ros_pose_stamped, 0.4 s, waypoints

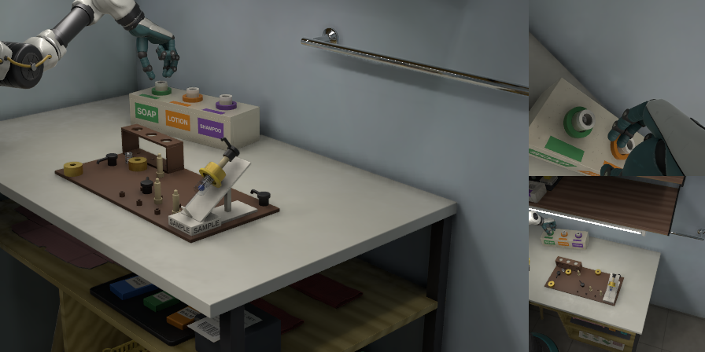R 685 -338 950, -12 -22 -97, 91 -42 -2, 28, tips 15 25 124, 24 69 125, 6 68 125, -10 40 66, -21 39 60. Base. Camera -1113 -1438 1469, 85 39 -35, 42 -91 0
pose: {position: {x: 0.6846, y: -0.3378, z: 0.9496}, orientation: {x: 0.834, y: 0.537, z: -0.112, w: 0.061}}
gripper: {position: 0.0284}
thumb: {thumb_x: 0.0149, thumb_y: 0.0251, thumb_z: 0.1243}
index: {index_x: 0.0237, index_y: 0.0685, index_z: 0.1250}
middle: {middle_x: 0.0062, middle_y: 0.0684, middle_z: 0.1252}
ring: {ring_x: -0.0100, ring_y: 0.0404, ring_z: 0.0659}
little: {little_x: -0.0211, little_y: 0.0386, little_z: 0.0598}
base: {forward: 0.0000, left: 0.0000, turn_left: 0.000}

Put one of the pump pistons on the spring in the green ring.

pose: {position: {x: 0.5588, y: -0.4008, z: 0.9501}, orientation: {x: 0.932, y: 0.361, z: -0.004, w: -0.001}}
gripper: {position: 0.0287}
middle: {middle_x: 0.0062, middle_y: 0.0683, middle_z: 0.1252}
ring: {ring_x: -0.0100, ring_y: 0.0404, ring_z: 0.0654}
little: {little_x: -0.0207, little_y: 0.0386, little_z: 0.0600}
base: {forward: 0.0000, left: 0.0000, turn_left: -0.001}
